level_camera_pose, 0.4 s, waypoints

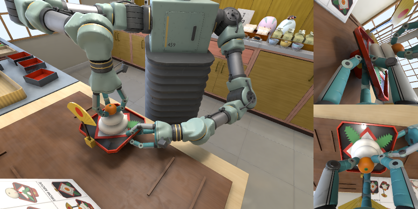R -141 351 399, 0 100 0, 49 0 -87, 33, tips 0 -25 145, 24 9 145, -18 15 145. L -73 440 357, -99 12 -3, -12 -99 0, 0, tips 0 12 144, 5 -3 147, -5 -4 146. Base. Camera 515, 3 63 78, 100 -5 0
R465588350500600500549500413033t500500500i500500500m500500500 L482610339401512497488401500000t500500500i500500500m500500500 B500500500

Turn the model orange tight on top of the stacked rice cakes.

R464589349500600499525499403019t502531483i452491468m526464471 L482610340401512497488401500039t500474482i464522462m533519466 B500501500
